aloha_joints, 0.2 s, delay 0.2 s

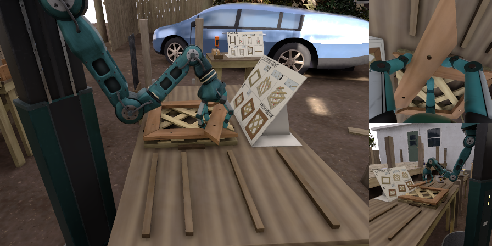R joints -51 16 117 -19 -97 -159, 362 287 952, 0 -1 -100, -93 -36 1, 61, tips 0 -50 152, 29 17 148, -28 16 145. Torso joints 715. Base. Camera 723 -365 1321, -53 72 -45, 81 59 -1
[-0.884, 0.274, 2.049, -0.327, -1.693, -2.781, 0.41, 0.000, -0.050, 0.152, 0.029, 0.017, 0.148, -0.028, 0.016, 0.145, 0.715, 0.000, 0.000, 0.000]

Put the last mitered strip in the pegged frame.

[-1.074, 0.447, 1.722, -0.282, -1.519, -2.777, 0.31, 0.000, -0.027, 0.147, 0.025, 0.002, 0.146, -0.023, 0.002, 0.142, 0.715, 0.000, 0.000, 0.000]
